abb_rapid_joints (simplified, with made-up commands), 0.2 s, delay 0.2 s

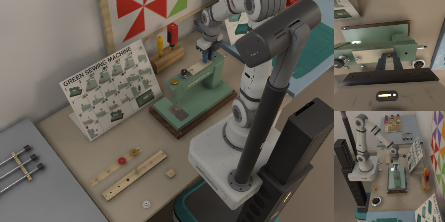R joints 17 7 130 0 43 -21, 409 -104 1033, -1 0 -100, 7 -100 0, 20. Torso joints 542. Base. Camera -357 694 2079, 49 -37 -79, -60 -80 0
MoveAbsJ [16.6,7.2,130.4,-0.1,42.8,-20.7], v10, fine, tool0;
g_MoveTo 19.6;
Set_torso [541.8];
Set_base [0.0,0.0,0.0];

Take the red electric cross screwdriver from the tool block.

MoveAbsJ [16.3,6.6,128.0,-0.1,45.7,-20.4], v50, fine, tool0;
g_MoveTo 59.6;
Set_base [0.1,0.0,0.0];
